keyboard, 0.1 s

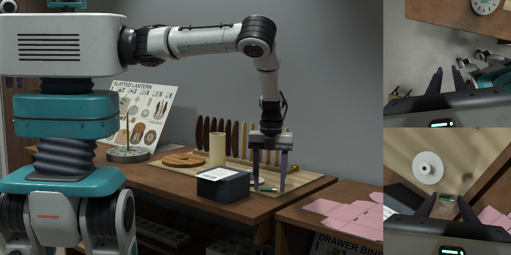R 237 456 1404, 0 100 0, 97 0 -24, 66. L -613 174 1658, 0 100 0, 92 0 -39, 30. Base. Camera 482, 0 19 98, 100 0 0

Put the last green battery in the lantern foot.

R> x26
